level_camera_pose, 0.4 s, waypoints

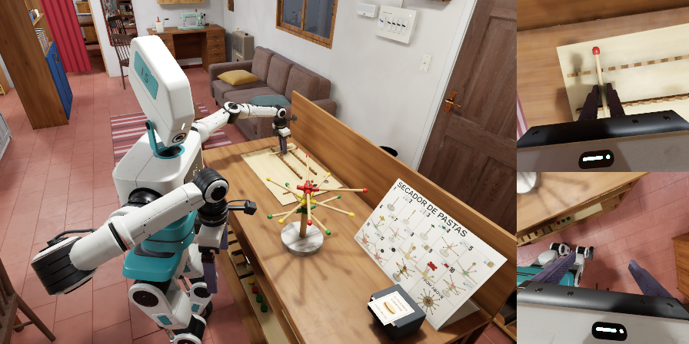R -98 659 540, 0 100 0, -11 0 -99, 128. L 156 924 1585, 15 99 8, 42 0 -91, 20. Base. Camera 949, 0 56 83, 100 -1 0
R475665385500600500489500401128 L539731646515599508542500409020 B500500500

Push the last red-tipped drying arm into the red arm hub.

R476665385 L539731646515598508543501410000
